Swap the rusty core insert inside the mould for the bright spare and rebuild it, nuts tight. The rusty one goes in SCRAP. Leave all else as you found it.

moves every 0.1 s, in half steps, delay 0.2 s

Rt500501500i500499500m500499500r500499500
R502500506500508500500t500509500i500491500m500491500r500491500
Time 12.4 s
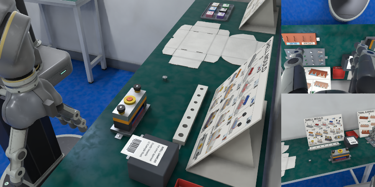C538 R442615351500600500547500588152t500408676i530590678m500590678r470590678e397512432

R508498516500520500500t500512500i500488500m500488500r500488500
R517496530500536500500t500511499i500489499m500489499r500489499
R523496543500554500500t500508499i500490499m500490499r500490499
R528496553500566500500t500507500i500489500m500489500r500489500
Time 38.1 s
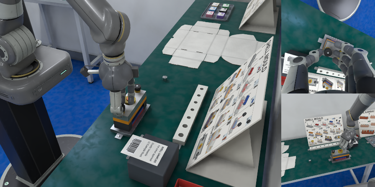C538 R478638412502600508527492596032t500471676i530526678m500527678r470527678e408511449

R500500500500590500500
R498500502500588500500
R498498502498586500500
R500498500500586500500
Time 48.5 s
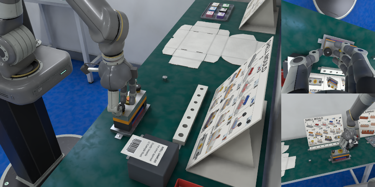C538 R478638412503600508538492592033t500470676i530526678m500527679r470527678e408510449

R498500500500588500500
R498498502500588500500
R500498502500586500500
R500500500500586500500
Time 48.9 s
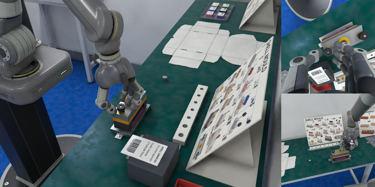C538 R478638412507600504588492547033t500470676i530526678m500527679r470527678e405510451

R500502500500586500500
R500500502500584500500
R500498502500584500500
R500500500500586500500
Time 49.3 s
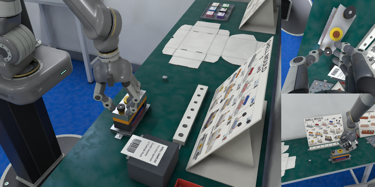C538 R478638412508600499598492483033t500470676i530526678m500527679r470527678e404509453

R500500500500586500500
R500500500498584500500
R500500502500586500500
R502500502500588500500
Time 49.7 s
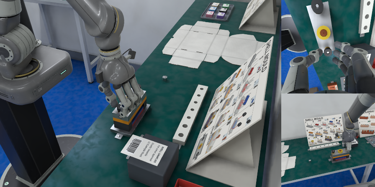C538 R478638412506600494567492426033t500470676i530526678m500527679r470527678e405509454

R502500500500592500500
R502500500500594500500
R500500500500596500500
R500500500500600500500
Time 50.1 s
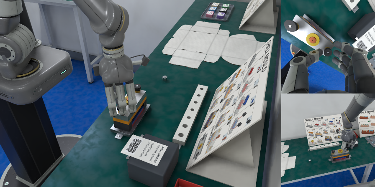C538 R478638413501600492504492400033t500470676i530526678m500527679r470527678e408510455

R502500500500604500500e526508513
R502500500500606502500
R502500500500608500500
R500500498500612500500
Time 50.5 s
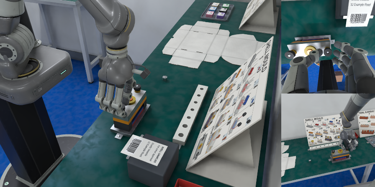C538 R478638413495600494433492426033t500471676i530526678m500527679r470527678e413512457

R500500498500614500500
R500500498500614500500
R498500498500614500500
R498500498500614500500
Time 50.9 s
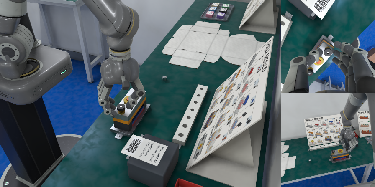C538 R479638413492600500400492504033t500471676i530526678m500527679r470527678e417513459

R500500500500608500500
R500500500500580502500e515506524
R498502500500552502500e531514545
R500502500500538500500e540522561
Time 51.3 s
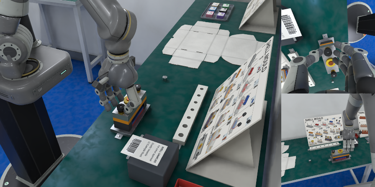C538 R478638412495600506435492576033t500471676i530526678m500527679r470527678e420514462

R500500500500534500500e542526565
R498500500500534500500e544532563
R500502500500534500500e546536563
R500502500500536500500t500506500i500495500m500494500r500495500e552546564
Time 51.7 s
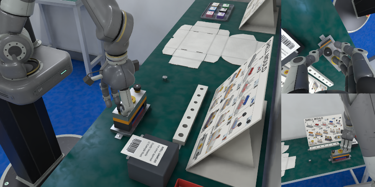C538 R478638412497600508462492592033t500471676i530526678m500527679r470527678e429519476

R498500500500540500500e558560570
R500502500500544500500t500506500i500495500m500494500r500495500e564572570
R500502500500544500500t500504499i500498500m500497499r500498500e568584566
R498502500500544500500t500511495i500496498m500494497r500495498e568596560
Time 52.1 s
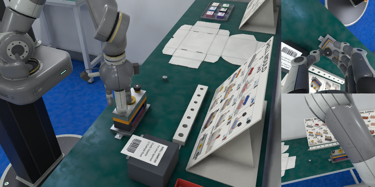C538 R478638412499600508490492599025t500474676i530523678m500523679r470523678e441532491

R500502500500536500500t500516493i500493497m500491496r500493497e555584542
R500502500502518500500t500514495i500495498m500492497r500495498
R500500500502504500500t500515495i500496499m500490497r500496499
Rt500515494m500489496
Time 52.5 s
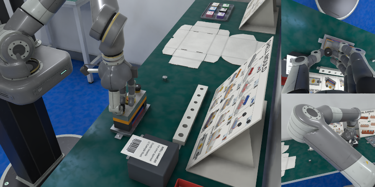C538 R478638412502600507519493598022t500477675i530517676m500523678r470517676e452548500

Rt500515494i500497499m500487496r500497499
R500500504500476500500t500513496i500499500r500499500
R500500504500430500500t500512496m500488497
R500498504500396500500t500510497i500501501m500489497r500501501
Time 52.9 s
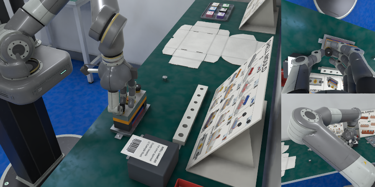C538 R478638412502600508518492598022t500478675i530514675m500523678r470514675e452547500

R500500502500384502500t500509497i500502501m500491498r500502501
R500500504500382502500t500508497i500502501m500492498r500502501
R500500504500382500500t500506498i500503501m500493498r500503501
R498500502500382500500t500505499m500494499r500503501e445442456
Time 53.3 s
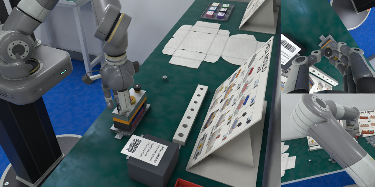C538 R479638412495600506445492583022t500478675i530515676m500523678r470515676e443534492

R498500502500382500500m500493498
R498500502500382500500m500494498
R498500502500382500500i500501500
R498500500500382500500r500501500
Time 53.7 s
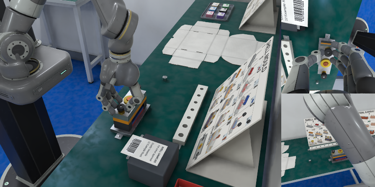C538 R479638412492600502403492521023t500477676i530517677m500523679r470518677e435525485

R498500500500382500500t500505498
R498500500500382498500t500506498
R498500500500382498500t500507498
R498500498500382500500t500508497i500499500m500493498r500499499
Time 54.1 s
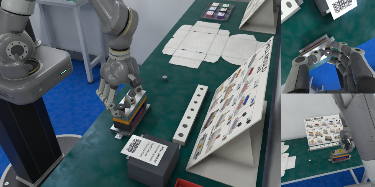C538 R478638413494600495429492430023t500476676i530518677m500522678r470519677e421515472

R498500498500388500500t500510497i500498500r500498499
R498500498500394498500m500492498
R500500498500398498500t500510497r500498500
R500500496498402498500t500509497r500499500
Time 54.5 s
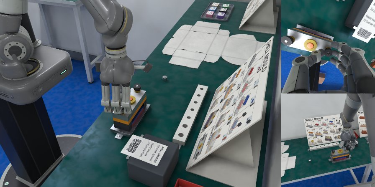C538 R478638413500600493507493400022t500477675i530517677m500523678r470518676e412511464

R500500496498406498500t500507498m500492498
R502498496500408498500t500506498i500501500m500493498r500501500
R502500496500410500500t500505498i500502500
R502500498500410500500t500504499m500494499r500502501
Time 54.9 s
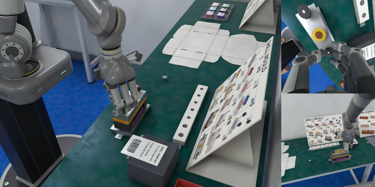C538 R478638413506600494571492430022t500478675i530516677m500523679r470516676e408510459

R502498498500412498500m500493498
R502498498500412498500t500507498i500499500m500491498r500499500
R504500498500412498500
R504500498500412500500
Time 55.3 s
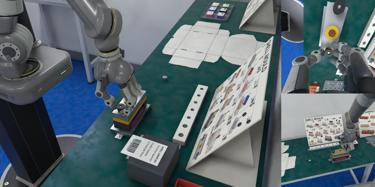C538 R478638413508600499599492489023t500477675i530518677m500524679r470518677e407510457

R504498500500412500500t500506498m500492498e512504498
R504500500500410498500t500505499i500501500m500493498r500501500
R504500500500410498500
R504500500500408500500t500505499m500493498
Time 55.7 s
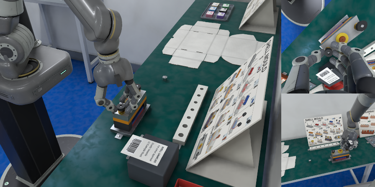C538 R478638412506600505585492553022t500477676i530517677m500523679r470517677e409511455

R504500500500406500500
R502500502500404498500t500504499
R502500502500402498500
R502500502500412500500
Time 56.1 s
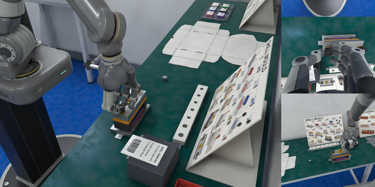C538 R478638412502600508531492595022t500477676i530518677m500523679r470518677e412511453

R502500502500446500500
R502500502500474498500
R502500502498482498500
R502500502498484500500
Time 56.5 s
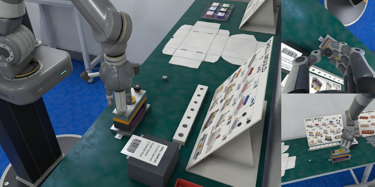C538 R478638412498600508479491597023t500477676i530518677m500523679r470518677e413512452

R500500502500486500500
R500500500500486500500
R500500502500484500500
R502500502500484500500
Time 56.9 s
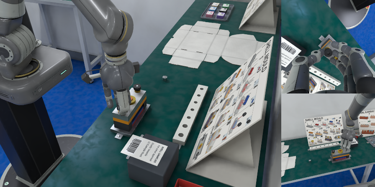C538 R478638412497600508468492595022t500477676i530518677m500523679r470518677e413512452

R500500502500484500500
R500500502500484498500
R500500502500486498500
R500500500500486500500
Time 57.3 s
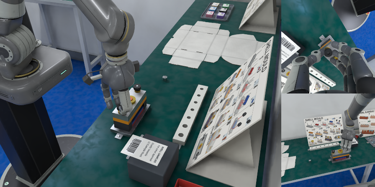C538 R478638412496600507457492590023t500476676i530518677m500522679r470518677e413512451

R502500500500484500500
R500500502500484500500e491498482
R500500502500484500500e483498470
R500494500500490500500t500506498
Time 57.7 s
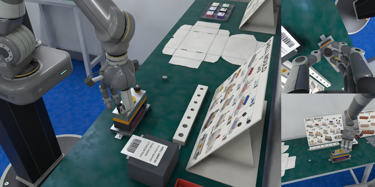C538 R478638412496600507447492585022t500476676i530518677m500522679r470518677e413512449

R500484502e484496492
R500476502e482494497
R500472500t500507498e482494501
R502478500e486496502
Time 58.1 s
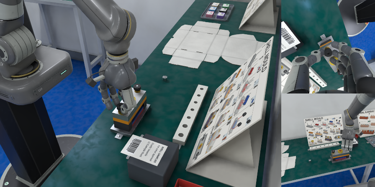C538 R478636412495600507443491582023t500476676i530518677m500522679r470518677e409511447

R502490498t500507498m500492498e494498500
R500498498500498500500t500506498
R500500500m500493497
Rt500504499m500493498
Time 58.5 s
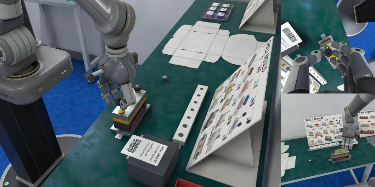C538 R478633412495600507443492581022t500477676i530518677m500523679r470518677e408511447

R506500510500512500500
R517498524500532500500m500492498
R527498539498552500500
R534498551498568500500t500504499m500493498
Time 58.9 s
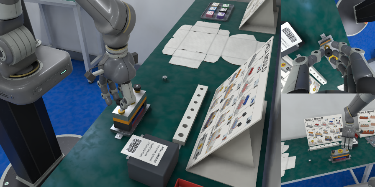C538 R479633414495600507448491585023t500477676i530518677m500523679r470518677e408511447

R538496557500576498500t500503499i500501501m500494498r500501501
R538496559502578498500
R536498559502578500500
R536498557500576500500t500503499r500501500
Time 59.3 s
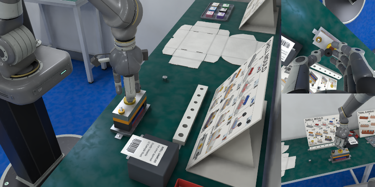C538 R487632425500600508498492600023t500477676i530518677m500523679r470518677e409511450

R538498555500574500500t500502499i500501500m500495498
R536496555500574500500m500495499
R536496555500574498500
R536496555500574498500t500505498i500499499m500494498r500499499
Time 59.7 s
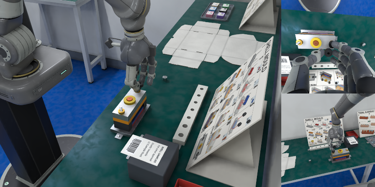C538 R495632438504600506553493584023t500476676i530519678m500523678r470519678e411511454

R536498555502574500500t500508498i500497499m500492498r500498499
R536502553502574500500
R533504549500574498500t500509497i500497499m500491497r500497499
R523518539500576498500t500507498i500499500m500491497r500498500
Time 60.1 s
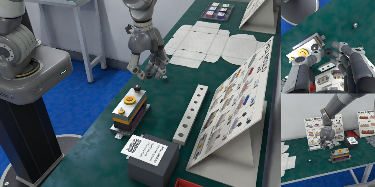C538 R504631450506600503590493542022t500477676i530518677m500523679r470518677e415512457

R515536526500578498500t500505498m500492497r500500501
R508558514500574500500t500503499i500502501m500493498r500502501
R504578506500564500500t500502500
R502590502500546498500i500502500m500494498r500502500
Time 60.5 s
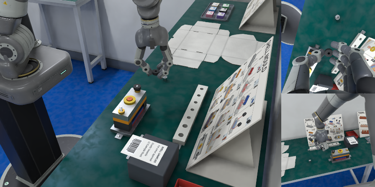C538 R509637457508600499599492485022t500478676i530517677m500524679r470517677e422515462

R500594500t500501499i500502500
R496578500500504498500t500502499
R498548498m500495499
R498522498t500501500m500498500
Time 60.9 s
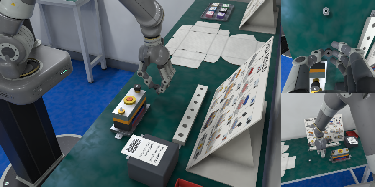C538 R509657458507600496591493459023t500476676i530519677m500523679r470519677e433521464

R498510500i500499500m500501500
Rt500498500i500501500m500501500r500501500
Rt500497500i500503500m500502499r500503500
Rt500495500i500505500m500503499r500505500
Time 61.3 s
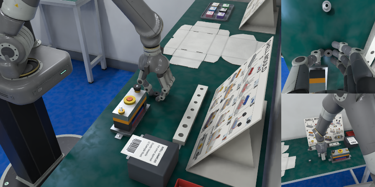C538 R509661458507600497591492459025t500477676i530519677m500525679r470519677e435521464

R500506500t500492500i500507500m500506499r500507500
Rt500491501m500504500
Rt500490502i500504501m500501500r500504501
hold
